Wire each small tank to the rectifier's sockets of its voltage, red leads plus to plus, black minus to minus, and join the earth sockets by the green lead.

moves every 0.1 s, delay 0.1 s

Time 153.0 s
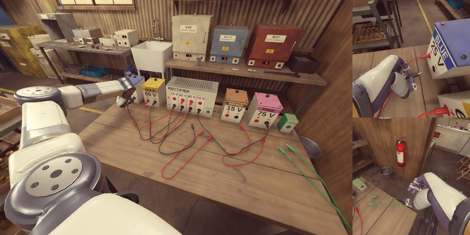C541 R631560276504586551600500491022t515529624i521565626m504565625r488566622l472568609e629539177 L424623426530585544596475484001t518465606i519443608m506455563r490459556l479459551e400557328 E539541

L494510510501510495500t502485492i502515491r499498499l500499499
L497513506500506497500t502487493i500513492
L499510502t502488494i502511493
L500504501t501493497i500507496m500500499
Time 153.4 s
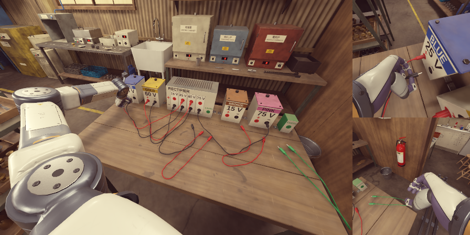C541 R631560276504586551600500491022t515529624i521565626m504565625r488566622l472568609e629539177 L423627429538583541592470474001t517465606i519444608m506455563r490457556l478458551e400557328 E539541

hold
hold
hold
hold
L501500507497501501500
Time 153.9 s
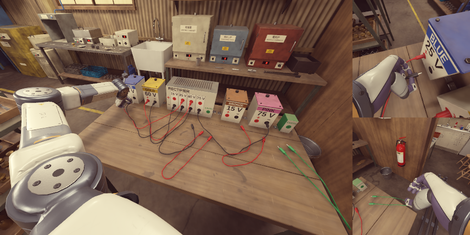C541 R631560276504586551600500491022t515529624i521565626m504565625r488566622l472568609e629539177 L423627429538583541592470475001t517466606i518444608m506455562r490457556l478458551e400557328 E539541

L502499513494502502500
L504499516494502502500
L504500514
L503500511
